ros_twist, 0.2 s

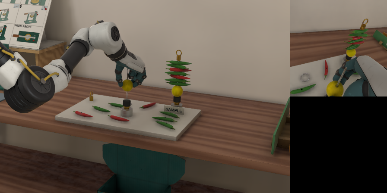R 538 -440 950, 27 27 -93, 71 -70 0, 28, tips 15 25 124, 23 67 125, 6 68 125, -10 43 56, -22 42 51. Base. Camera -836 -1057 1380, 88 36 -30, 38 -92 2

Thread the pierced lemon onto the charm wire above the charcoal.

twist: {linear: {x: 0.001, y: -0.001, z: -0.091}, angular: {x: 0.00, y: 0.00, z: 0.00}}
gripper: {position: 0.013}
thumb: {thumb_x: 0.000, thumb_y: 0.000, thumb_z: 0.000}
index: {index_x: 0.000, index_y: 0.000, index_z: 0.000}
middle: {middle_x: 0.000, middle_y: 0.000, middle_z: 0.000}
ring: {ring_x: 0.000, ring_y: 0.000, ring_z: 0.000}
little: {little_x: 0.000, little_y: 0.000, little_z: 0.000}
cmd_vel: {linear: {x: 0.000, y: 0.000}, angular: {z: 0.00}}
